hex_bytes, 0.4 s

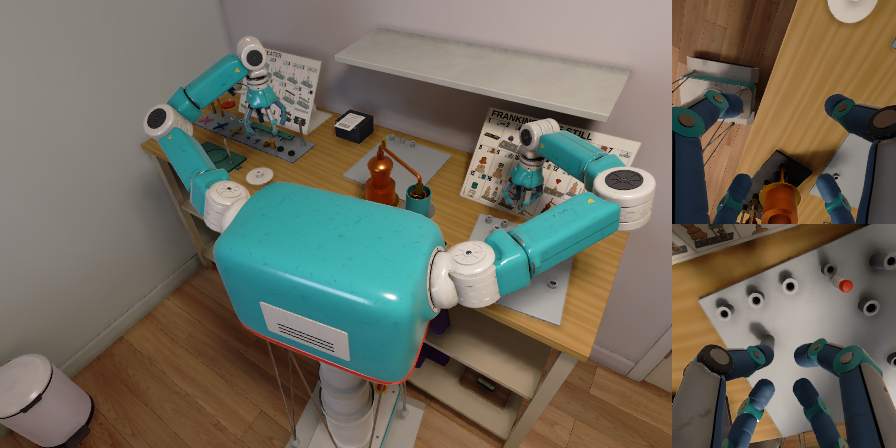R 450 792 861, 0 100 -1, -10 -1 -99, 25, tips 0 -20 123, 19 0 123, 0 19 123, -20 0 123. L -250 621 1063, 0 100 0, -51 0 86, 80, tips 0 47 123, 47 0 123, 0 -46 123, -47 0 123. Base. Camera 1798, -5 70 71, 100 8 0

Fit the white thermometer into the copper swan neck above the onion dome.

B22866A3D8207E57FECD58008008008008008008008008008008008008008008008008008005DA800800800800800800800800800800800800800800800
